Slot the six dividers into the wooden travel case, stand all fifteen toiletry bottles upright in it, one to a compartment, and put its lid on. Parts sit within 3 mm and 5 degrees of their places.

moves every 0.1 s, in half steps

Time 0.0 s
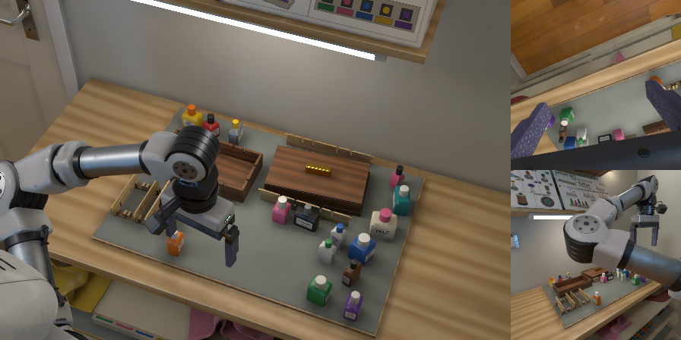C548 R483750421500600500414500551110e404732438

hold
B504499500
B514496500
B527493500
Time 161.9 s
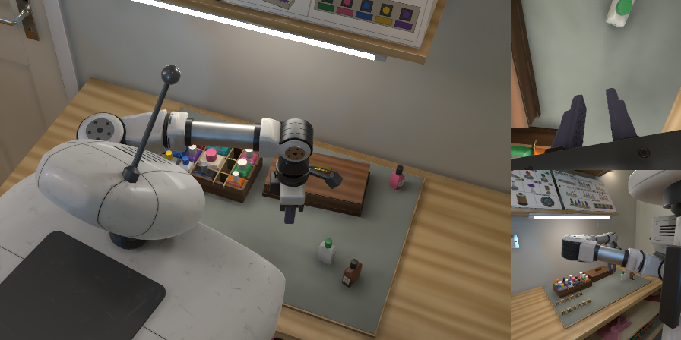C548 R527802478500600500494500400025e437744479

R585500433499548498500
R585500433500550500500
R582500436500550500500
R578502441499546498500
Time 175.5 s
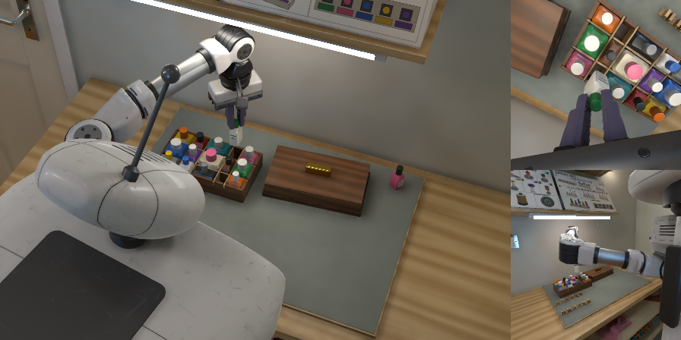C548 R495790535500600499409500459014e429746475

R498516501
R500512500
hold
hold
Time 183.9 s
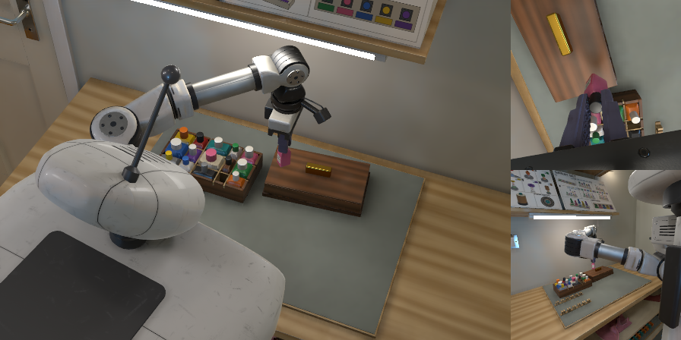C548 R520789517500600500473500404014e439741479

R391494497500434500500
R394496497500436500500
R401496496499440498500
R416500497500450500500
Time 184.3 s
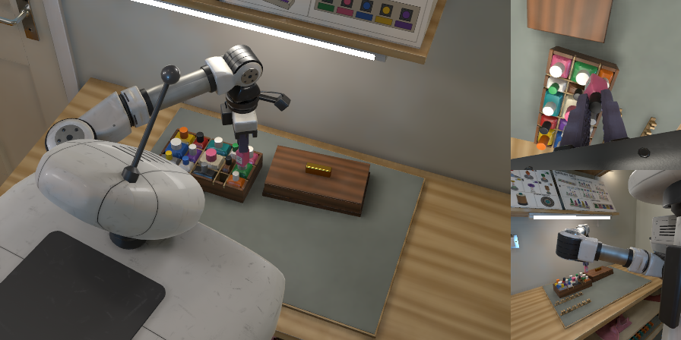C548 R497788516501600500521500402014e421739468

R438508498498462501500
R460516498498476501500
R482520499500488500500
R494518499
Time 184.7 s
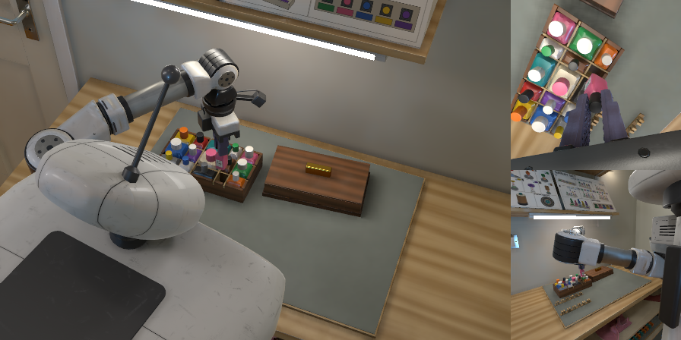C548 R488790516501600500540500408014e414740463

R498514501
R500508500
R500504500
hold
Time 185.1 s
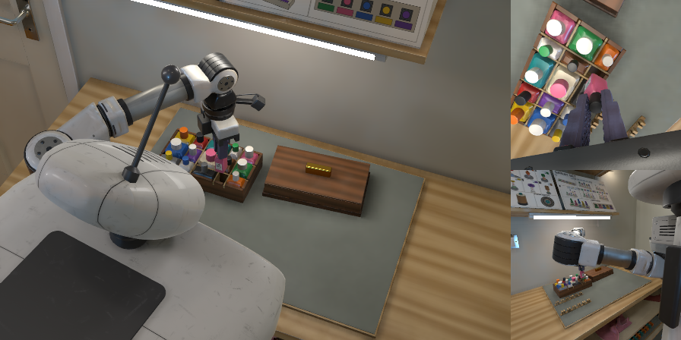C548 R487792516500600500540500408014e414741463

hold
hold
R501512502500498500500
R501526502
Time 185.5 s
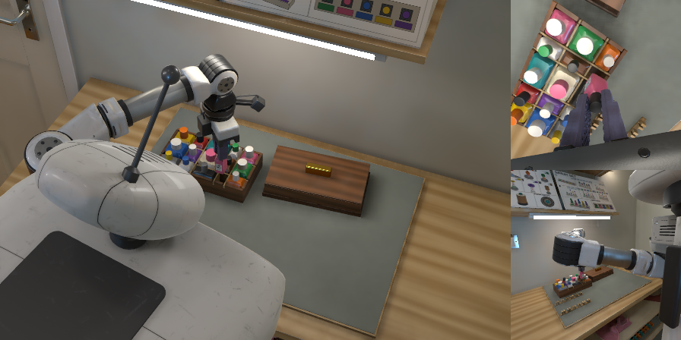C548 R487793516500600500541500409014e414741463

R501536502
R501536502
R500538500
R500540500
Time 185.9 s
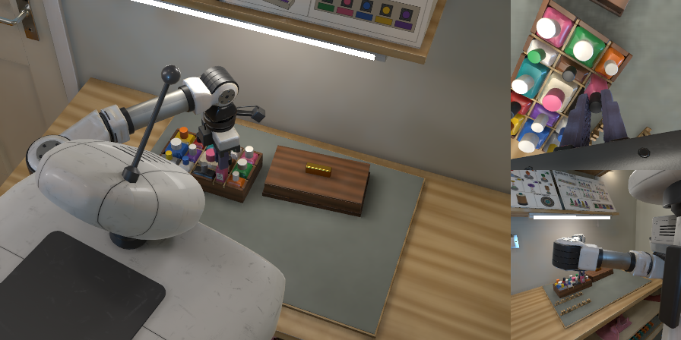C548 R488803516500600500541500409014e414745463

R498540501
R500538500
R500530500
R500518500
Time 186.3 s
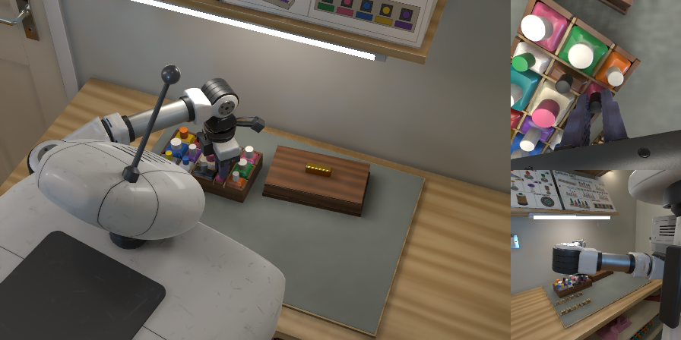C548 R488810516501600500541500409014e413749464

hold
hold
R500502500500500500514
R500502500500500500508
hold
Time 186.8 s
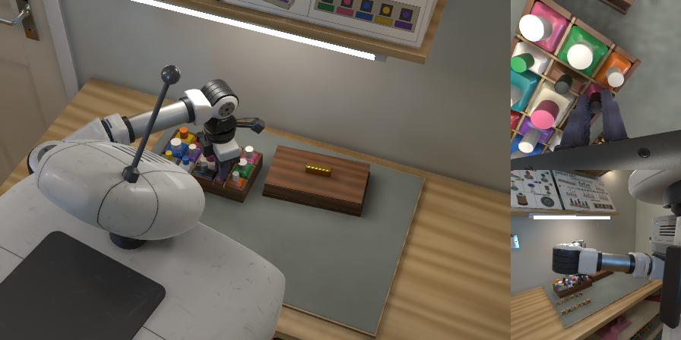C548 R488810516501600500541500409014e413749464

hold
hold
hold
R500496500
R500484500
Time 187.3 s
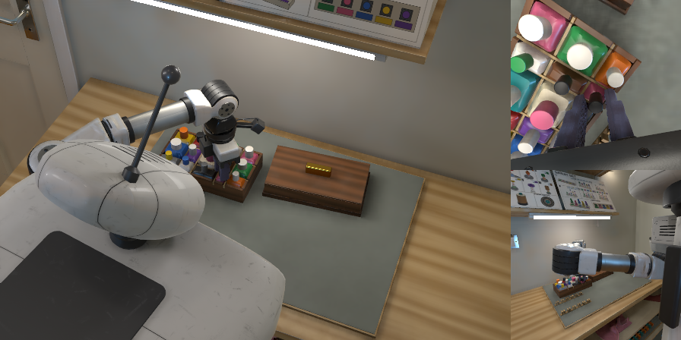C548 R488810516501600500541500409022e413749464

R503470500
R511464501498504501500
R528464501498510501500
R558478503500520500500
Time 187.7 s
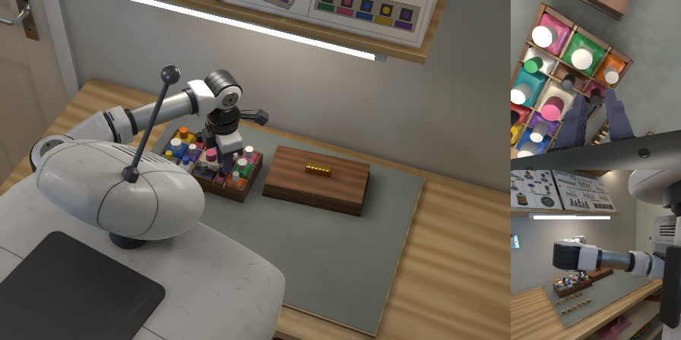C548 R490803516500600500538500407022e416745465

R583492506500530500500
R599498506500534500500
R603500505500536500500
R606502506500536500500
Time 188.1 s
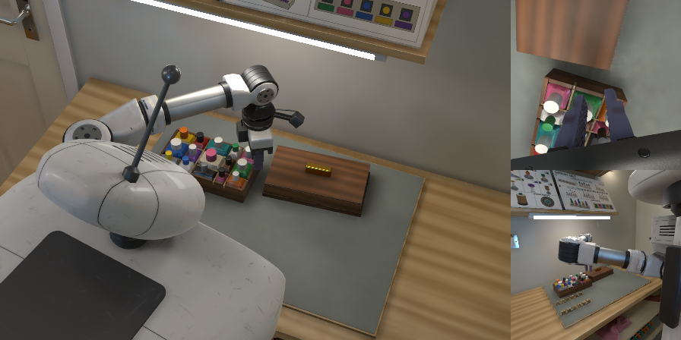C548 R510802518500600500514500401022e430745476

R606502506500536500500
R603502505502536499500
R598502505502536499500
R585504505500530500500
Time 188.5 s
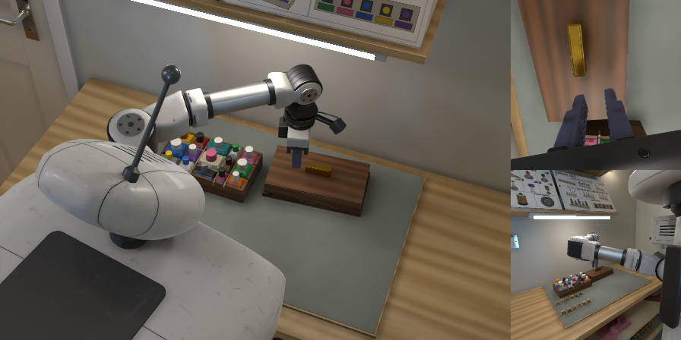C548 R533802519500600500487500401022e450747484

R566508504500522500500
R542512502500514497500
R524512501500508497500
R508508501500504500500
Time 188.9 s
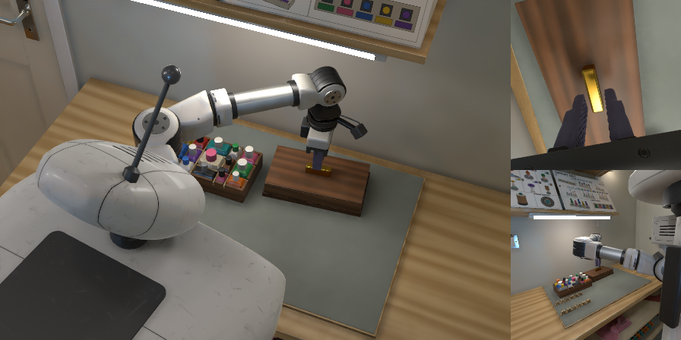C548 R543805520500600499475499403022e459748487

R503502500
hold
hold
R500500500500500500505
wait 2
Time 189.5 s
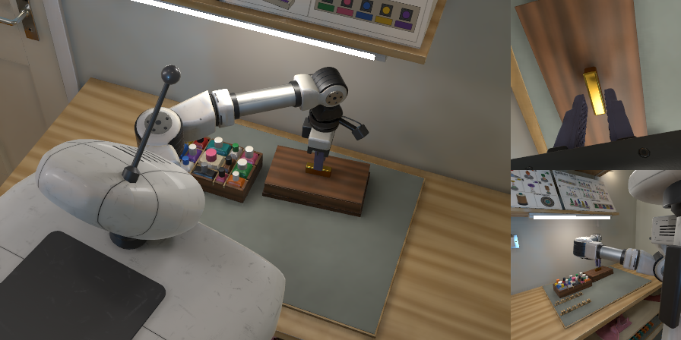C548 R544805520500600499474499403022e460749487

hold
hold
hold
hold
R500510500502500499500
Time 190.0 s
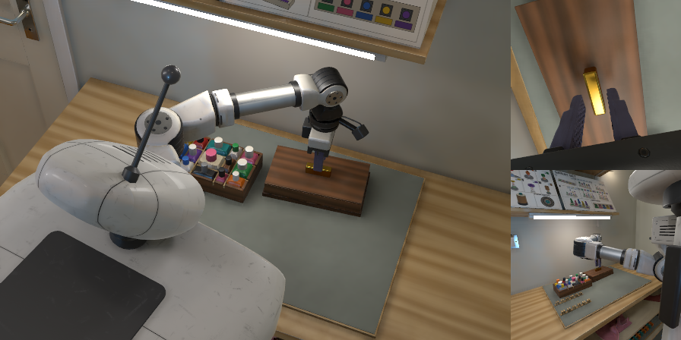C548 R544805520500600499474499403027e460749487

R501520502
R500528503
R501528502501498502500
R500522500
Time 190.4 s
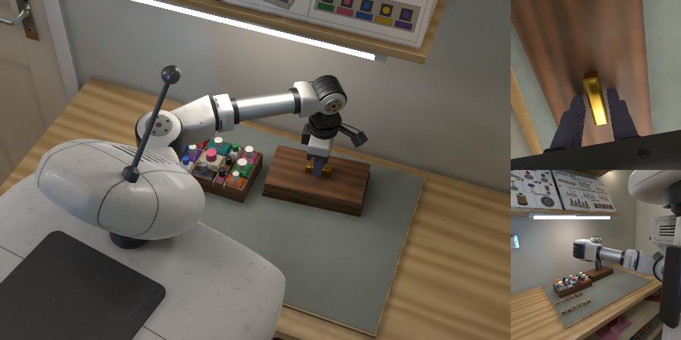C548 R544811520500600500475500403027e459751487

R500514500500500500500
hold
R500502500
R500500500
hold
R500500500500500500473
hold
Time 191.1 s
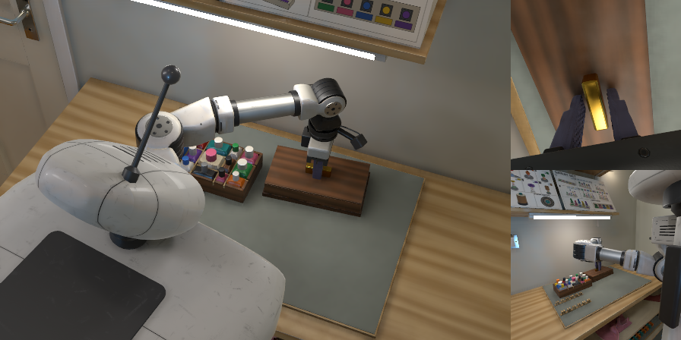C548 R544812520500600500475500403027e459752487

hold
hold
hold
hold
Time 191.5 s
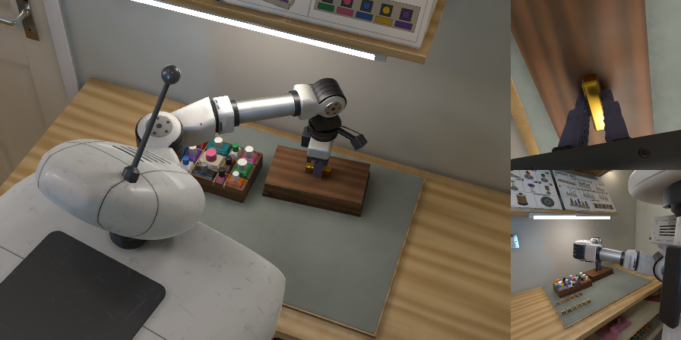C548 R544812520500600500474500403016e459752487

R500496500
R498482501
R496462501
R490432503
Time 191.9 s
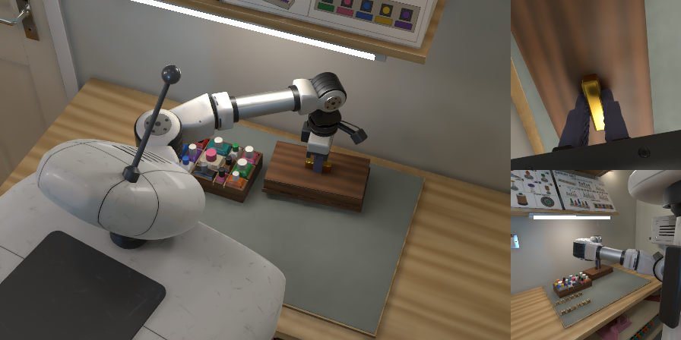C548 R543808520500600500474500403016e459750487

R479410506500502500500
R463412514
R444432523500504500500
R423460532500504500500
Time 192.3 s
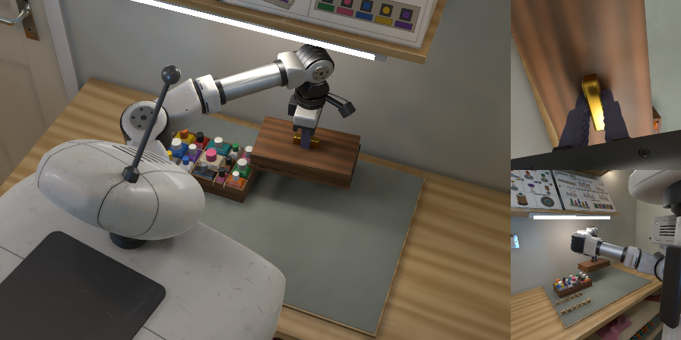C548 R533790524500600501472501404016e454742484

R407480537500504500500
R398490539498506501500e435512482
R397492540498506501500e440512481
R395494541500506500500e443506479
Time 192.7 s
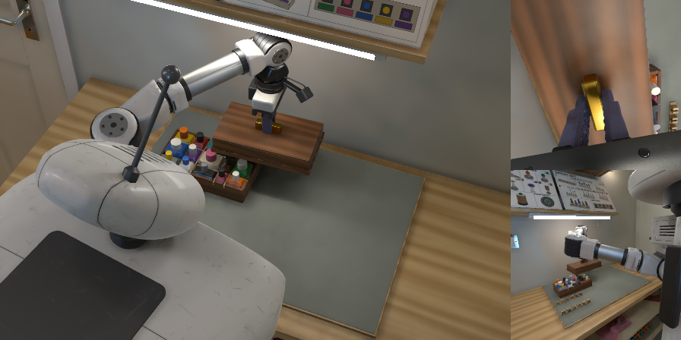C548 R514788532500600500469500405016e441743480

R398492542500506500500
R401492539500504500500
R407494537500504500500
R422502530498504501500
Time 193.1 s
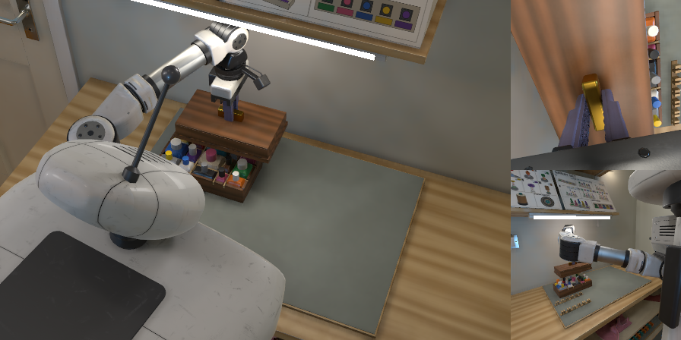C548 R493787540501600500465500406016e431744476

R443510522
R469516512501502502500
R487518505
R498514501
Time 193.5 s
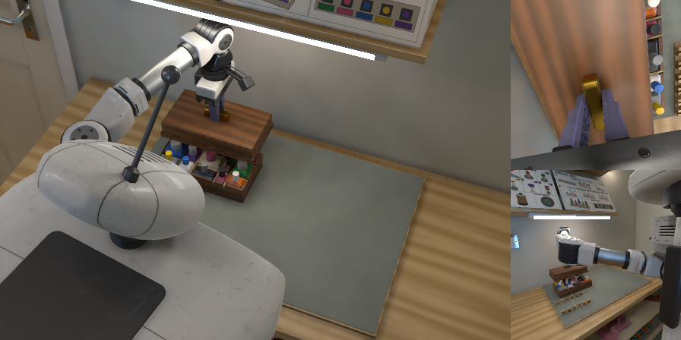C548 R484790543500600500463500407016e428745474

R500510500
R500506500
hold
hold
hold
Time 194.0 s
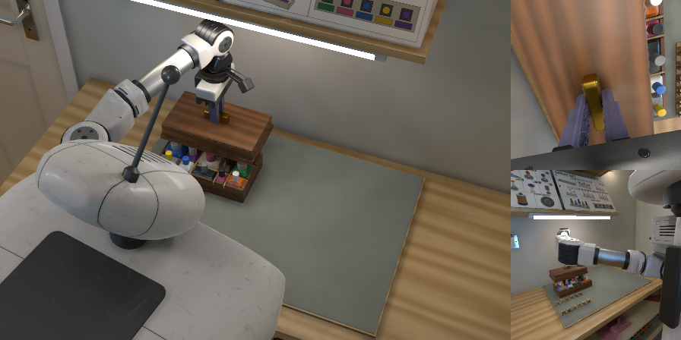C548 R484792543500600500463500407016e427746474

R496498485498500501500
R491496469497500502500
R485494455497500505500
R482498448495500507500
